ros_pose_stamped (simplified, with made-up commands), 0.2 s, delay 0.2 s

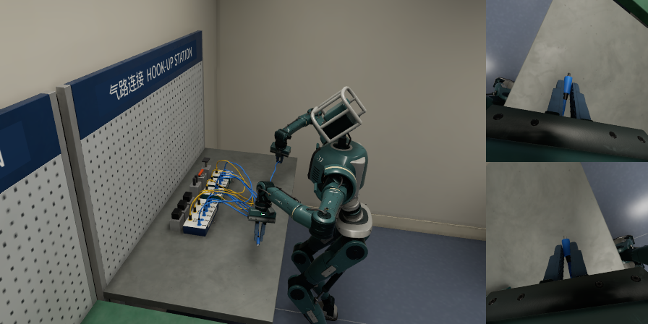R 339 -342 127, 3 -38 -93, -98 19 -11, 12. L 341 423 133, 3 38 -92, 96 23 13, 12. Base. Camera 183 1665 1101, 17 -88 -44, -98 -20 3
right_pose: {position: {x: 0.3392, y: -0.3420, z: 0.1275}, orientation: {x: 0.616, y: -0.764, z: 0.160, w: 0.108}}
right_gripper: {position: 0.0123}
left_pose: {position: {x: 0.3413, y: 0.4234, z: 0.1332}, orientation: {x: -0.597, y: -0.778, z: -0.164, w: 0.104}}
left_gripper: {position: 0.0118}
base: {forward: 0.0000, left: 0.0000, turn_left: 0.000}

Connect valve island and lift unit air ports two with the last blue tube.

right_pose: {position: {x: 0.4084, y: -0.3256, z: 0.1531}, orientation: {x: 0.573, y: -0.815, z: 0.088, w: -0.003}}
right_gripper: {position: 0.0000}
left_pose: {position: {x: 0.4108, y: 0.3804, z: 0.1562}, orientation: {x: -0.544, y: -0.834, z: -0.094, w: -0.011}}
left_gripper: {position: 0.0000}
base: {forward: 0.0000, left: -0.0001, turn_left: 0.000}
